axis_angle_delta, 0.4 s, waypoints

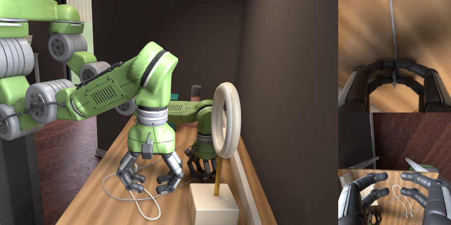R 513 -401 965, 0 0 -100, -100 -7 0, 24, tips 19 -20 131, 18 20 131, -18 20 130, -18 -19 131. L 645 12 757, 0 -1 -100, -68 73 -1, 0, tips 19 8 130, 18 -5 130, -18 -10 129, -18 9 129. Base. Camera 583 -898 1292, -7 95 -30, 100 9 4

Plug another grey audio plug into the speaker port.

right position: 0.1 0.1 0.0; rotation: -0.16 0.98 0.08 0.5; gripper: 0.6; thumb: 0.0 0.7 -0.2; index: 0.0 -0.8 -0.4; middle: 0.0 -0.8 -0.3; ring: 0.0 0.8 -0.3
left position: -0.5 0.1 1.9; rotation: 0.99 -0.08 -0.07 0.1; thumb: 0.0 -1.8 -1.4; index: 0.0 2.8 -2.3; middle: 0.0 2.5 -1.9; ring: 0.0 -2.5 -1.9
base: 0.0 0.0 0.0
